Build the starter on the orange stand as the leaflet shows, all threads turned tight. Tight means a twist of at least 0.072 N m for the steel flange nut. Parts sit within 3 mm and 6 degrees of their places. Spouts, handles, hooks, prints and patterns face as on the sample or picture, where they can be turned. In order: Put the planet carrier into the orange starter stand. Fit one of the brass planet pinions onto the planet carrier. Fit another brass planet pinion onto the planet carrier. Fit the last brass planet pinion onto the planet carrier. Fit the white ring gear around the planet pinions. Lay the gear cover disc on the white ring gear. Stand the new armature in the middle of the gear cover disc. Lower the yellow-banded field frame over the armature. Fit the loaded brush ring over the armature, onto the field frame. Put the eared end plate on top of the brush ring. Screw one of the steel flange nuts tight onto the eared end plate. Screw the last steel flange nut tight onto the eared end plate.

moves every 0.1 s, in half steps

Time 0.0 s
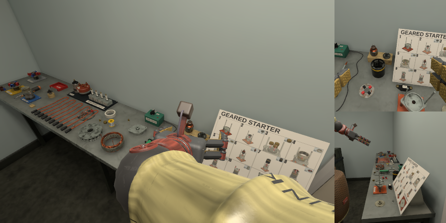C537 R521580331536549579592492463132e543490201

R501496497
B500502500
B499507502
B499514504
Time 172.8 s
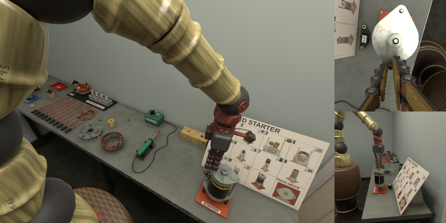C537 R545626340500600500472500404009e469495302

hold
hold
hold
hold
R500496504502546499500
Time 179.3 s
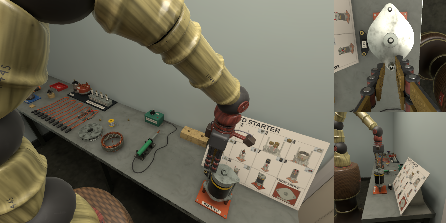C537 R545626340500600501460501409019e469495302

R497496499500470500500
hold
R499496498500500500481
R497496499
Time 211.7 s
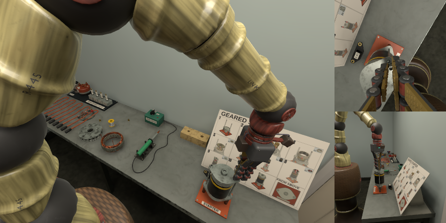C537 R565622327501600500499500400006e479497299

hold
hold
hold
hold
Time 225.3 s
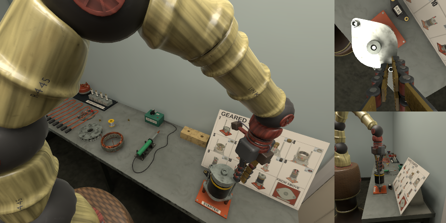C537 R566625328500600500594500534006e482499300

R497496502500616500500
R497496502500616500500
R498496501500616500500
R498496501500616500500
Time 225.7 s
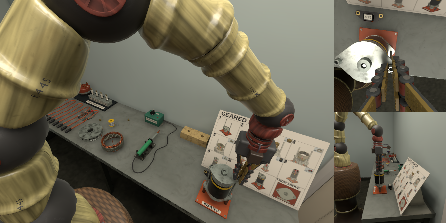C537 R566625328500600500590500456006e482500300

R498496501500608500512
R498496501500570500500
R497496499500530500500
hold
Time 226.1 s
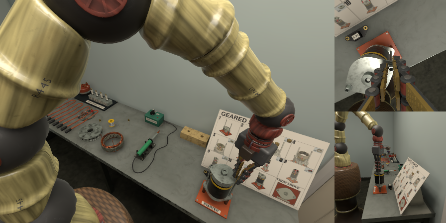C537 R566625328500600500557501418009e482500300

R497496499
hold
R497496499502492499500
R496496498502454499500
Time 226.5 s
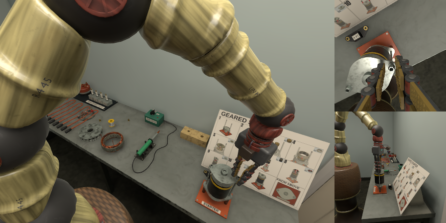C537 R566625328500600501557501418018e482500300

R496496498500414500500
R496496498499390498500
R497498499500386500500
R496498498500384500500
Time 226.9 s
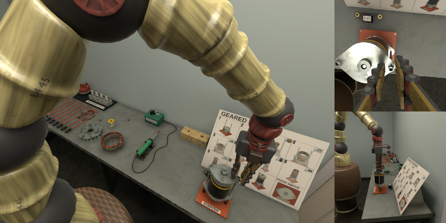C537 R566625328500600500596500472018e482500300

R498496497500384500500
R498496497502384499500
R497496499502384499500
R497496499500384500500
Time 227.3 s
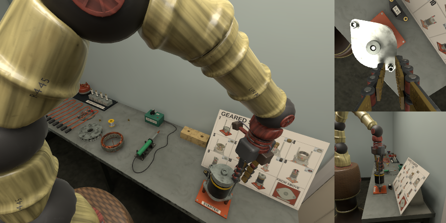C537 R566625328500600501587500550018e482500300

R497496499500384500500
R499496498500386500500
R499496498500386500500
R499496498500384500500
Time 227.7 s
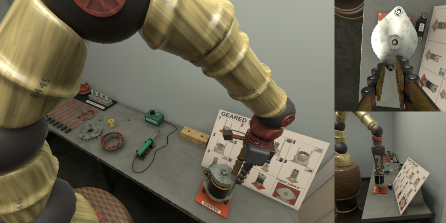C537 R566625328500600501534500594018e482500300

R497496499500384500500
R497498499502384499500
R497496499502384499500
R499496498500384500500
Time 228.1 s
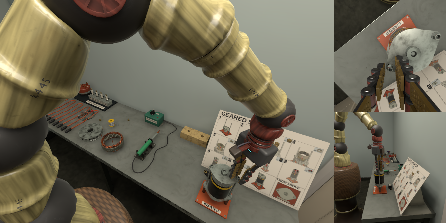C537 R566625328500600501446499584018e482500300

R500496500499386498500
R498498501499386498500
R498496501500384500500
R497496499500384500500
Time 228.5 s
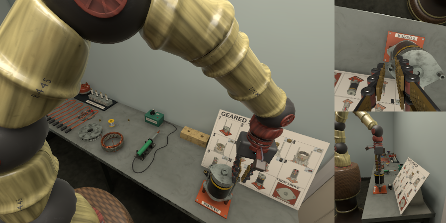C537 R566625328500600500402500520018e482500300

R497496499502384499500
R496498500502384499500
R497496502500386500500
R497496502500386500500
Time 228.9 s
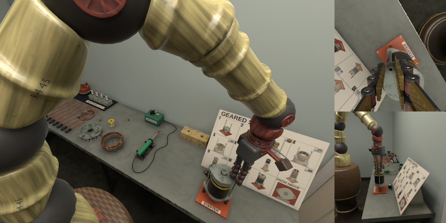C537 R566625328500600501413500452018e482500300

R498496501500392500500
R497496499502428499500
R496496498
hold
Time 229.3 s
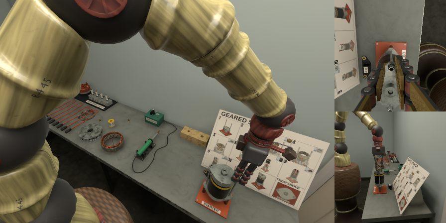C537 R566625328500600501457501410018e482500300

hold
hold
R497496499500500500481
R497496499
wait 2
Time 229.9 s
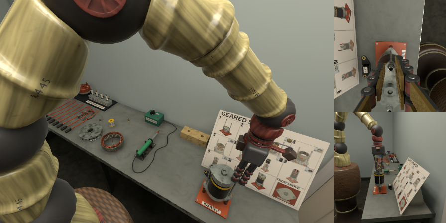C537 R566625328500600501456501410018e482500300

hold
hold
hold
hold
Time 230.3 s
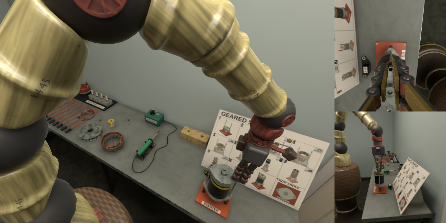C537 R566625328500600501456501410007e482500300

hold
hold
R497496499500524500500
R497496499500566500500
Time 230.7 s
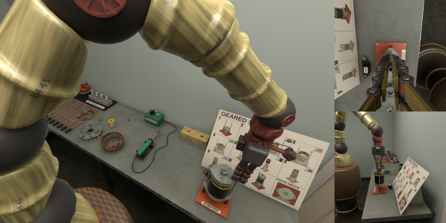C537 R566625328500600501456501410006e482500300

R497496499500600500500
R497496499498614501500
R497496499498616501500
R496496498500616500500
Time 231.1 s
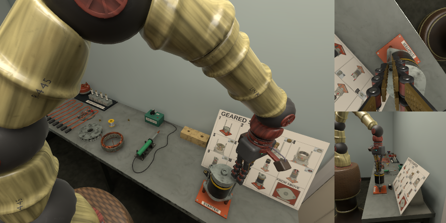C537 R566625328500600500405500468006e482500300

R496496498500616500500
R496496498500616500500
R496496498500614500500
R496496498500614500500
